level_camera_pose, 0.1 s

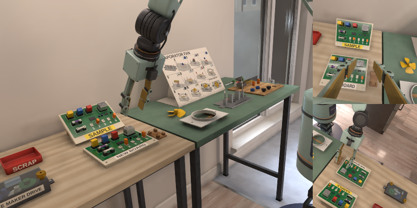R -117 310 933, -31 88 36, 76 0 66, 71. Base. Camera 446, -3 31 95, 100 8 0
R471577483469588536576500566071 B500500500

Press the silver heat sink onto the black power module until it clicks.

R478571483469588536576500566110
